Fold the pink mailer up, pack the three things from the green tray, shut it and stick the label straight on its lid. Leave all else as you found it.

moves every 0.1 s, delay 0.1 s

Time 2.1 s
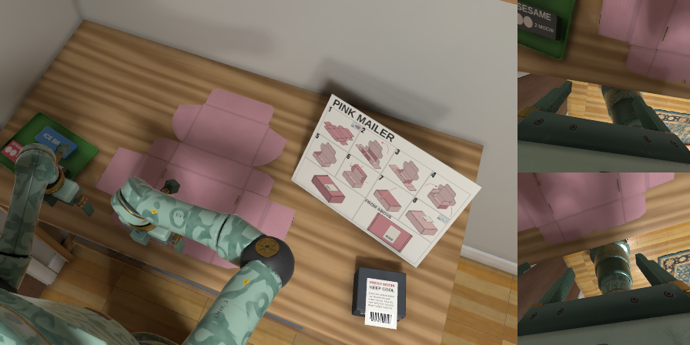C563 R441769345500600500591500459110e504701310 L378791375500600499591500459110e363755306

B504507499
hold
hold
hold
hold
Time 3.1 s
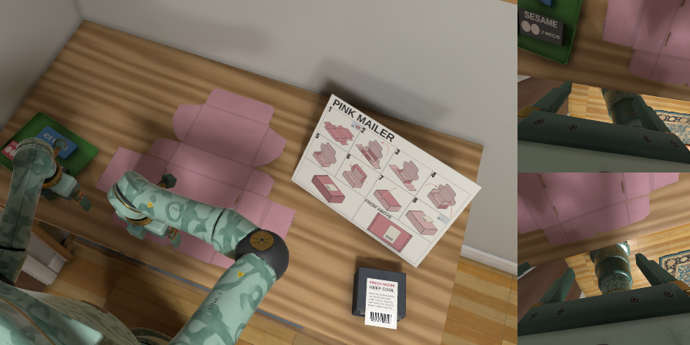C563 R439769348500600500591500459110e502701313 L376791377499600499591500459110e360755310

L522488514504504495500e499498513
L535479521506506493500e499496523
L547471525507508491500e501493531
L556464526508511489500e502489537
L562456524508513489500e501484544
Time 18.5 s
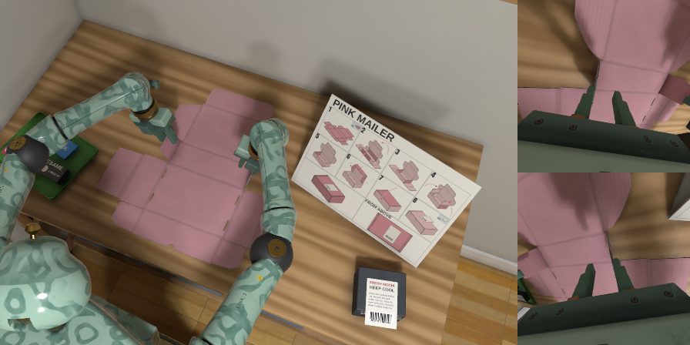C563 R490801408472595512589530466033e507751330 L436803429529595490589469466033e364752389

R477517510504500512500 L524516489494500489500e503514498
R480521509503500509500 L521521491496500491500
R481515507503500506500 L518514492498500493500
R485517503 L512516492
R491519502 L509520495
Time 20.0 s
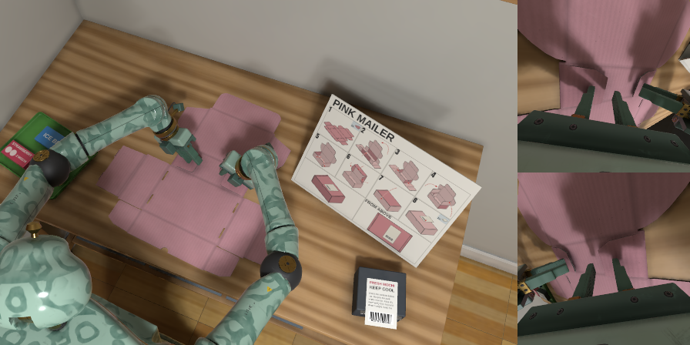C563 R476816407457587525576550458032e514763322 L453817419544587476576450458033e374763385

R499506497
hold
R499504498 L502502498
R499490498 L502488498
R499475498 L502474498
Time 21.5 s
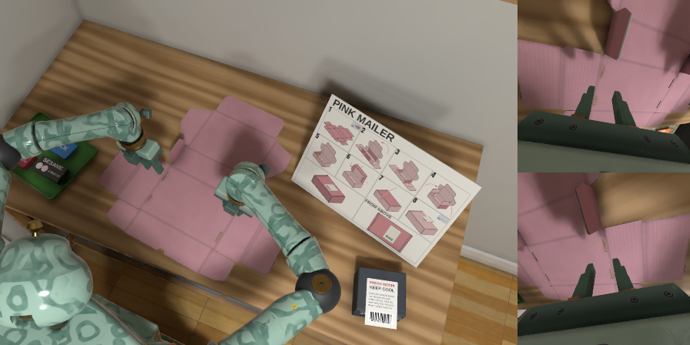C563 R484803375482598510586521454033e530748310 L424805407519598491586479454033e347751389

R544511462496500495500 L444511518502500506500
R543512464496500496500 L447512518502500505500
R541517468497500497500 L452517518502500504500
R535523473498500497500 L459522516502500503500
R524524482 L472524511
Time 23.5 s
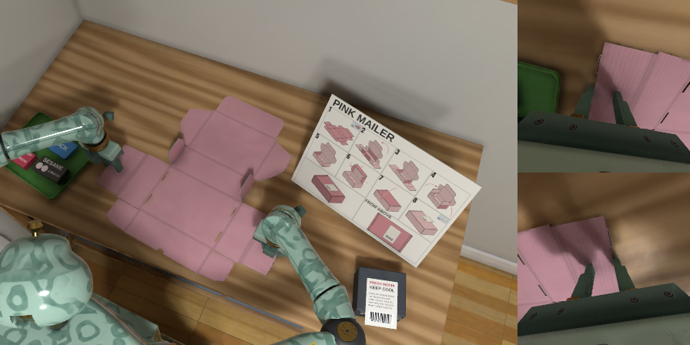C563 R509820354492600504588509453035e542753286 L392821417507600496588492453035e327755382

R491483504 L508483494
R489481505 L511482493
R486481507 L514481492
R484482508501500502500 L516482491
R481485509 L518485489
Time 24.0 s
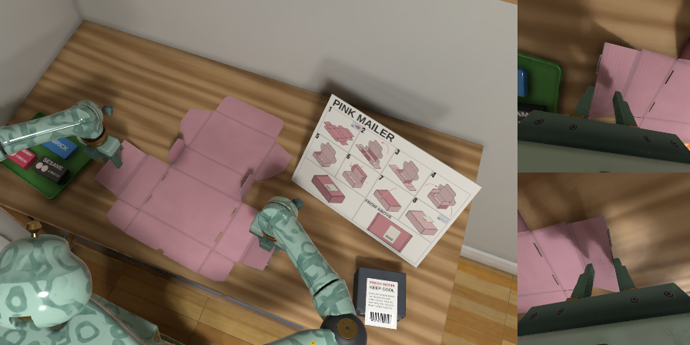C563 R506810356493600504588508453035e542749288 L394811416507600496588492454035e327751383

R480487510 L520488489
R480492510 L519492489
R483497509 L517497490
R488500506 L512501493
R493504503 L507504496
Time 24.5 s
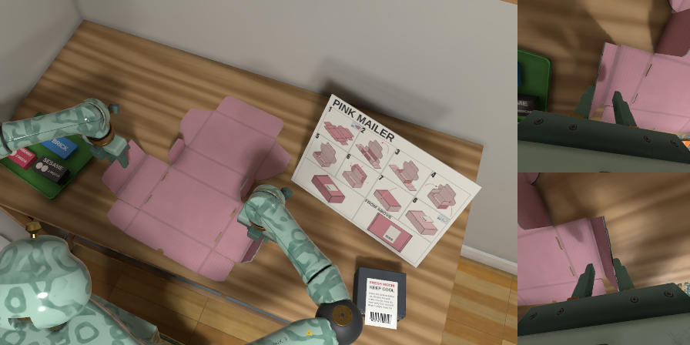C563 R499803359493600504588508453034e540745294 L401804412507600496588492454034e331748385

R495505502
hold
hold
hold
R509511494 L491511505
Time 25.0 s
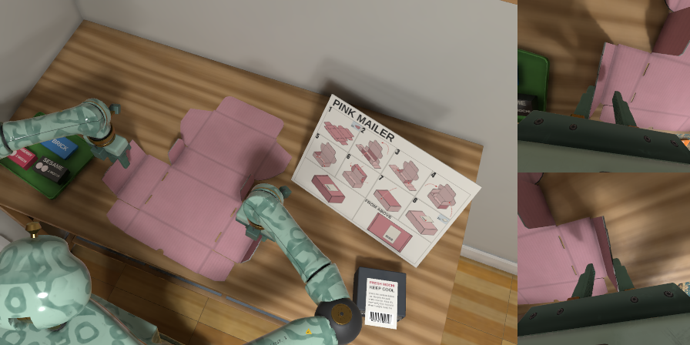C563 R498803360493600505588509453034e539745295 L402804412508600496588491454034e332748385

R521516487 L479516512
R525516485 L475516514
R522511485 L477510512
R511500484 L482500501
R496492483 L488492488
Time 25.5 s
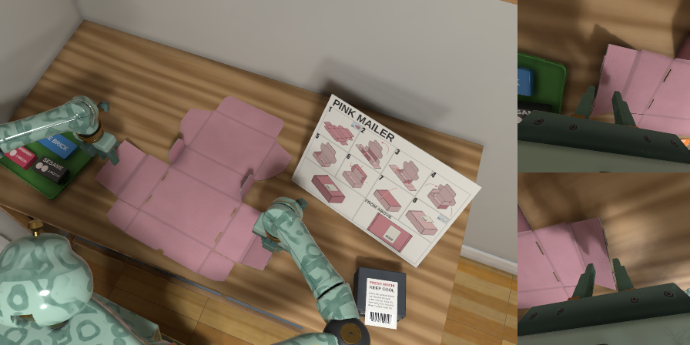C563 R509809353491599505588510453033e543748286 L391810417509599495588490453033e325750382

R481487479 L491488472
R468488473 L493489458
R458495472 L498495449
R452504477 L504505447
R456518489 L512518457
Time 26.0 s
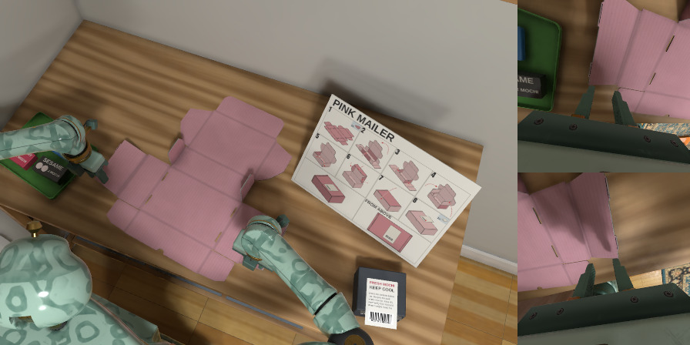C563 R494805341491599505588510453033e544745281 L389806397509599496588490453033e316748377

R464528499 L517528469
R475530504 L517530481
R486526506 L513526490
R493519504 L508520495
R497513501 L503513498
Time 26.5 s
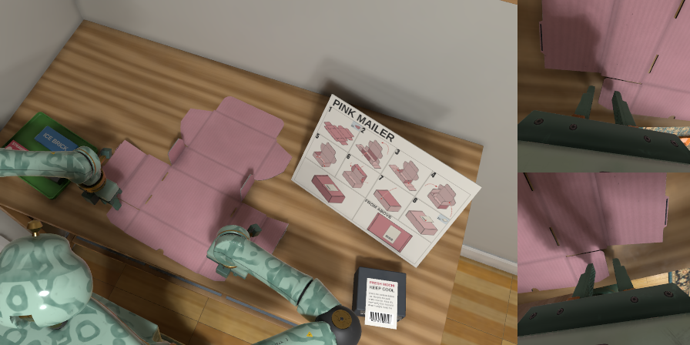C563 R480818341491600504588510453033e540753291 L396820386509599495588490453033e320754379

R499509500 L501508499
R499505500 L500505499
hold
R500504500
hold
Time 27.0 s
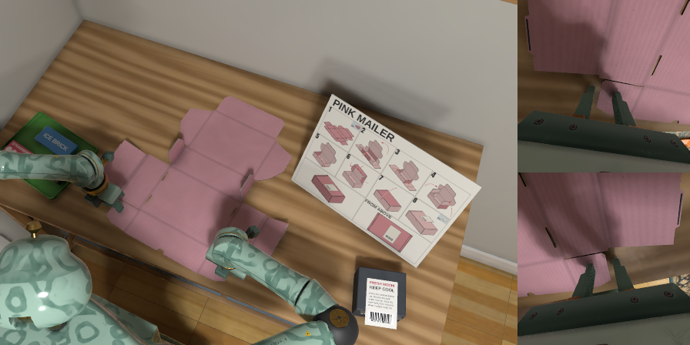C563 R479821341491600505588510453033e539755292 L397822385509600496588490453033e321756379

hold
R496503502 L504504497
R493503504 L507503495
R490502505 L510502493499501499500
R489502506 L511501493
R493500505 L508500496
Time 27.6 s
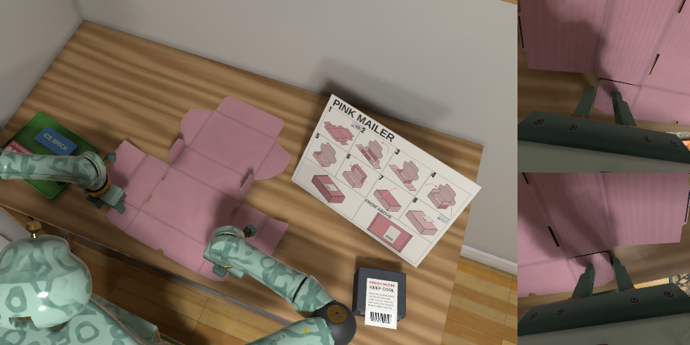C563 R477821342492600504588509453033e538755295 L399822384508600496588491453035e323756380

R495497504 L506497497
R494493504 L506492496
R493487503 L506487495
R492484503501500503507 L507484494498500498507
R490482504 L509483493
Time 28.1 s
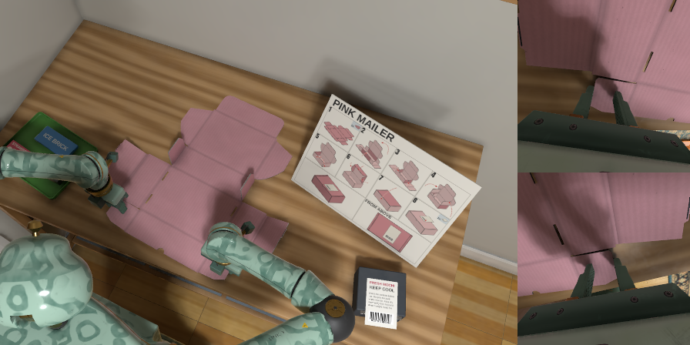C563 R477819342493600504588508453036e538754297 L400819384507600497588492453036e324755381

R488482506502500503500 L512483492498501496500
R485483508503500504500 L515483490497501495500
R482484510504499507500 L518484489496500493500
R480486511506499510500 L520487487494500490500
R478490512507500513500 L522491487492501487500
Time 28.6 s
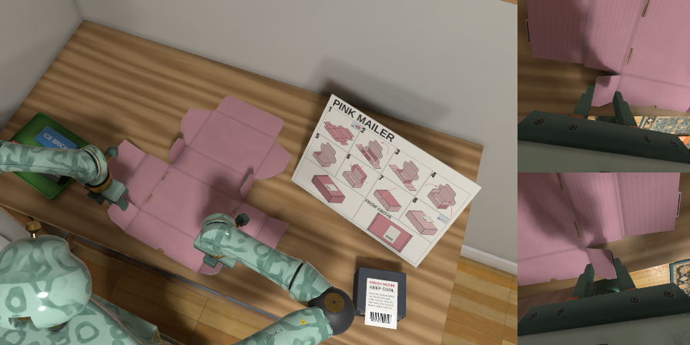C563 R472808345490599505587511453036e537748300 L404808382510599495588489453036e326750383

R476494513508500515500 L523495486491501486500
R475500514508500515500 L524500485491500486500
R475505514507500514500 L524505485491500487510
R476512513506500513500 L523511486492500488500
R477517513506500512500 L521517487493500489494
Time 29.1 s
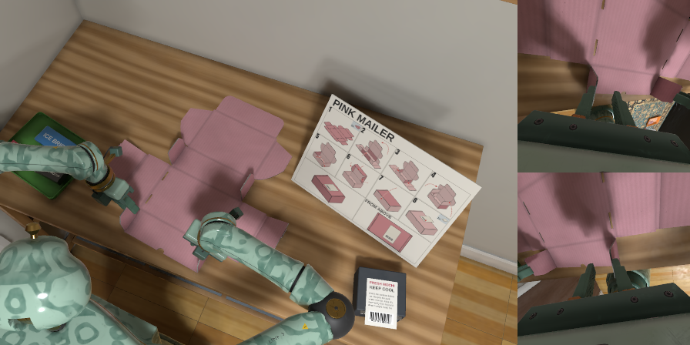C563 R461801351469593517582536456032e537751299 L416802375532593483582464456039e326752382

R479522512505500509500 L519525488494500492500
R482516510504500506500 L518517490497500493500
R487518505 L512517491499500496500
R492519503 L508519494
R496518502 L504518498
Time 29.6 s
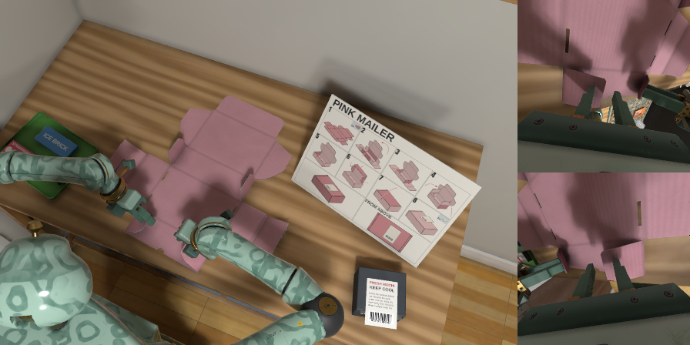C563 R451811356456587523577549459033e533763300 L425811370543587476576451459033e329762382

R499514500 L501515499
R500510500 L500511499
R500507500 L500507500
R500507500
hold
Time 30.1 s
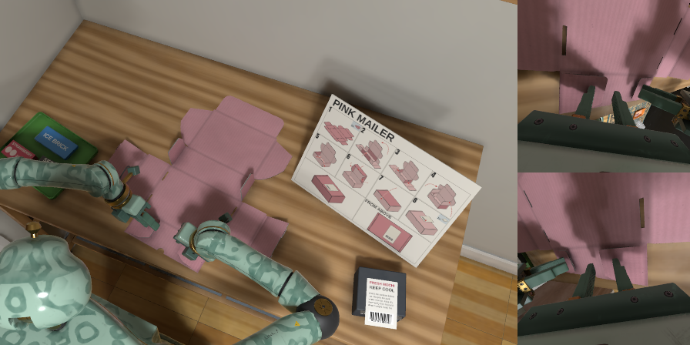C563 R450816357456587524576550459032e532767300 L427817369544587477576450459032e330765381

hold
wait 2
R502496499496500494500 L500489499
R507486496492500487500 L500474500
R515480492489500480500 L500470502501500502500
R522481487488500476500 L499473503503500506533
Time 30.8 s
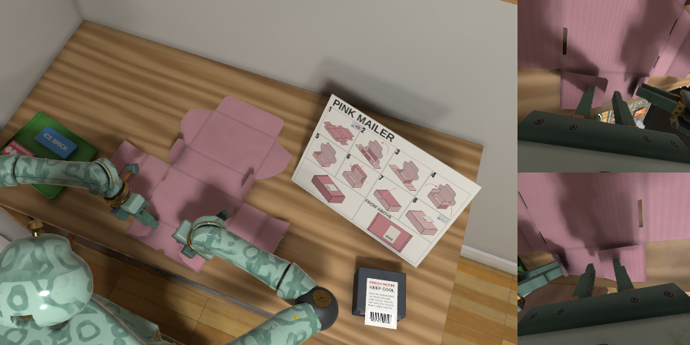C563 R451814356465592519581540456033e531762305 L427812370544587477576450459033e330763382

R524488488499502474500 L499468510507500513500
R521497491513502475500 L498462516508499518540
R520500491520502475500 L499466518503495516540
R517499492520502478500 L500477517494491510536
R510498496513501486500 L500487516485486502500
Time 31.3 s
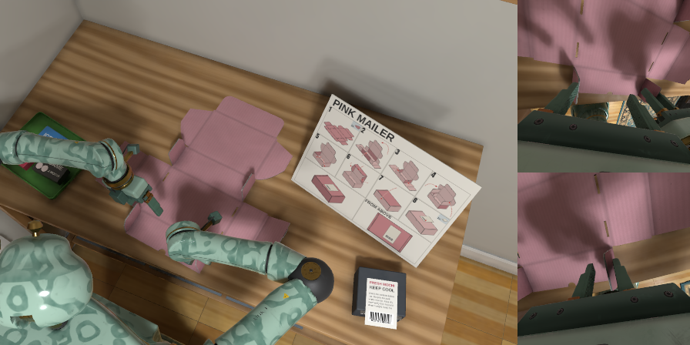C563 R463810351509596527588506453033e526745315 L426795375524596485587472459104e340746388

L501494514479482495500
L501498513476480492500
R500500499500501499500 L501498513475479492500
L501499513475479492500
L501499514475479491500
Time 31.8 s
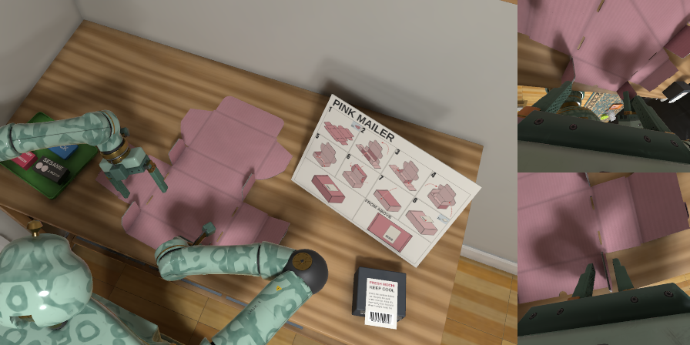C563 R465809350520590538588500452033e524743318 L426791383539583460591458502110e335749386

L501499513476480492500
L501498513476479492500
L501498513475479492500
L501498513475480491500e486524488
L502499513477481492500e488531486
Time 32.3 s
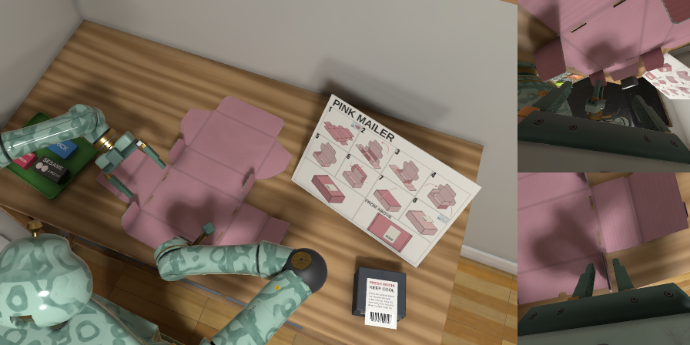C563 R465809350521590538588500452033e523743318 L427791391569552449572458556110e327758381

L501499512478481493500e490532484
L500499509483486494500e492525486
L500499505490491496500e496517490
L501500502495496498500e499510495
hold
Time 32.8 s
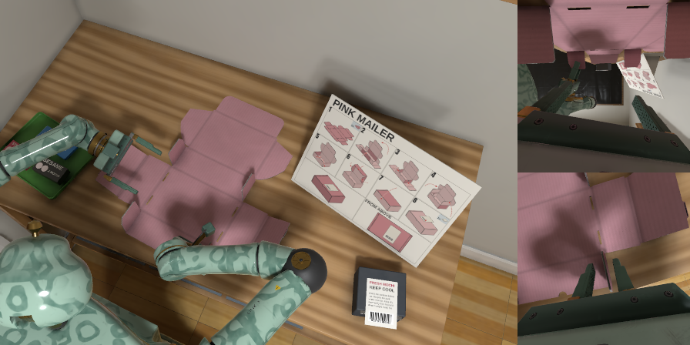C563 R465809350521590538588500452033e523743318 L427790397587526459547475585110e322772374

hold
hold
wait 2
R502500500500499500493
R503500501
R502499501500499500493
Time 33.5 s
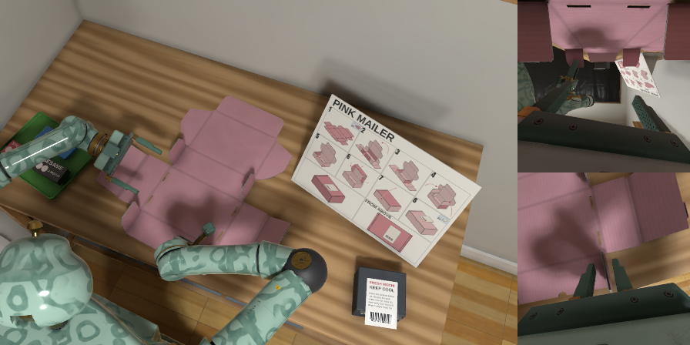C563 R466810350521590538588500453026e524743318 L427790397588525459546476585110e322772374

hold
R500500499500500500493
R500500499
R500500499500500500496
hold
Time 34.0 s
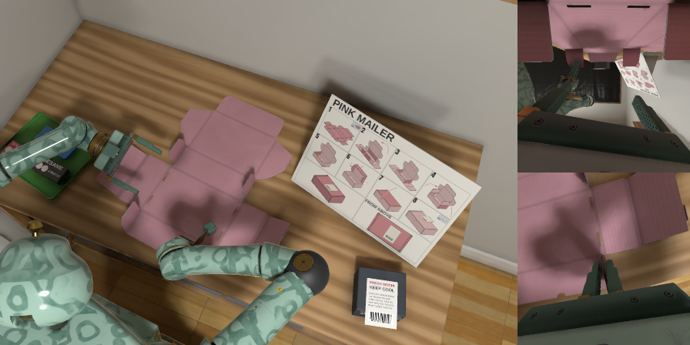C563 R466810350520590538588500453012e524743317 L427790397588525459546476585110e322772374

R500499500500500500497
hold
hold
R500500500499500501500
R502499504491500505500
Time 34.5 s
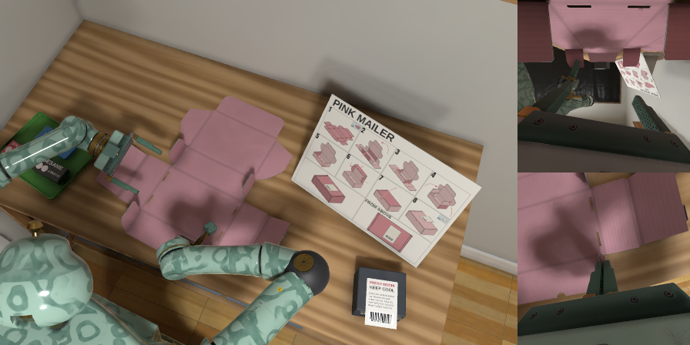C563 R466809350520590538588500453002e525743317 L427790397588525459546476585110e322772374

R504497507482500509500
R506497509478501512504
R506498510478501513500
R506500511478501513500
R506502510478501512500
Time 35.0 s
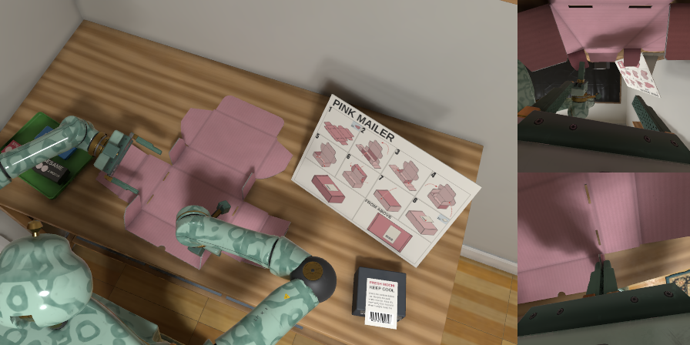C563 R468808354505599509589500454003e528742313 L427790397588525459546476585110e322772374

R506505510477501512500
R506507511479501511500
R507510511483501509500
R507513511489500506500
R507516511
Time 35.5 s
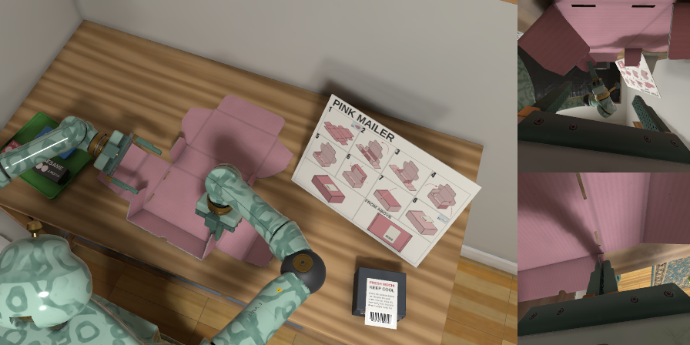C563 R471808360483593468588500453003e522745319 L427790397588525459546476585110e322772374

R507517511502500498500
R507519510506500496500
R506520509507500495500
R505520508506500496500
R505520507506500496500
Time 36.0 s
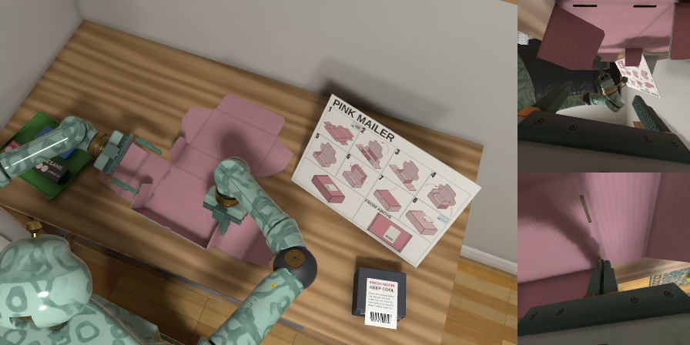C563 R474814366483593468588501453003e519749321 L427790397588525459546476585110e322772374

R504517504
hold
hold
R500506497502500498500
hold
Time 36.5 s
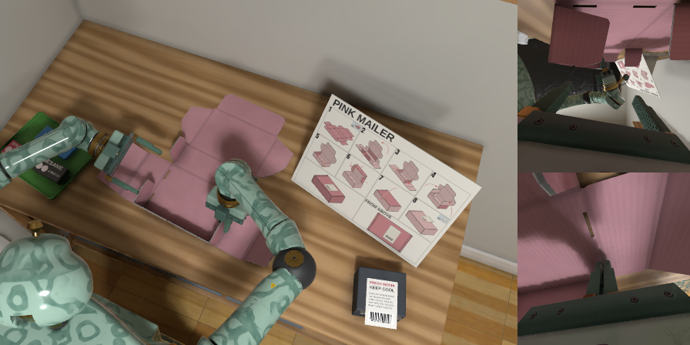C563 R475818368485595473588501453003e519751321 L427790397588525459546476585110e322772374

hold
R499506497501499498490 L502511503500499500500e506511497
Re500507499 L504522506e511522494
R500506497500500499500 L504521504e510520494
R500505498501500499516 L502515502e506512495
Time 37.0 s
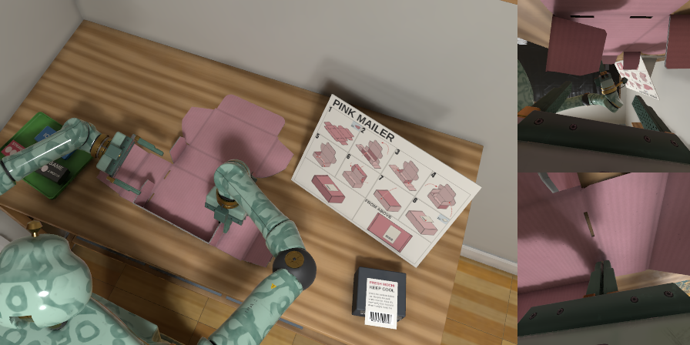C563 R475818368485595473589501454002e519752321 L428795398588525460546476586110e325777373

R500504499501500499500 L500507500e502505497
R500501500501500499523
R501498502500500500500
R502496503500500500496
R504494509502500499500 L501505503
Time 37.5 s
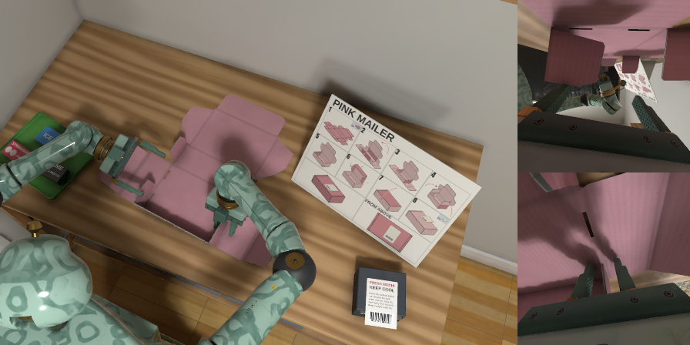C563 R475819368485595473588501453037e519753321 L428798398588524460545478586110e326780372

R509492517504500497500 L503506506503500500500e506506499
R517488530507500495500 L504507507e509508499
R522484541509500495500 L504508506e508508499
R523486541508500496500 L503509506e508507499
R521491537505500497500 L503509506e508507498
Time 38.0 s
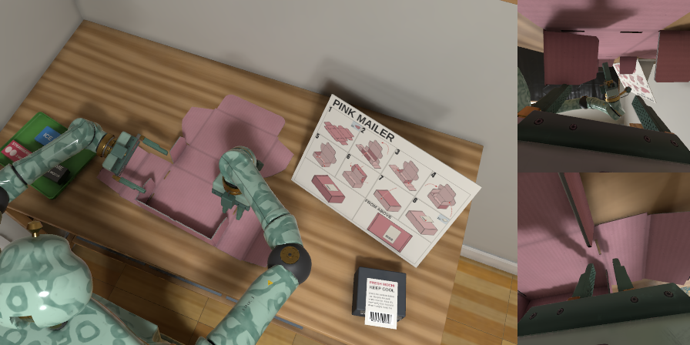C563 R482813381490598482588501453033e516750324 L430799401588524460546478586109e330782372

R519493534503500497500 L503509505e509507498
R516496530 L503508505e508506499
R512498522 Le504505499
R508500515
R504500508
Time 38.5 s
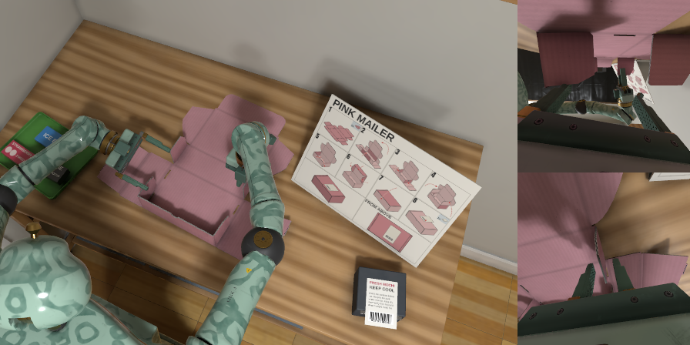C563 R491810397493599486588500453033e502749333 L431800404588523459546479586110e334784373

L501507502
R501501501501500500500
hold
hold
R500500501
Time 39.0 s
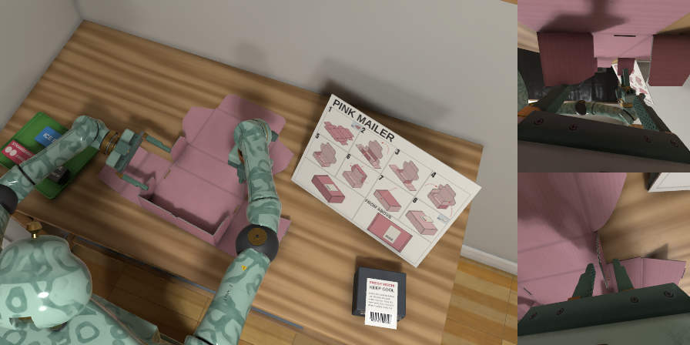C563 R492810399493599487588500453033e500749334 L431800404588524459546479586110e334784373

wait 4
R500501502
hold
hold
R501501501
hold
hold
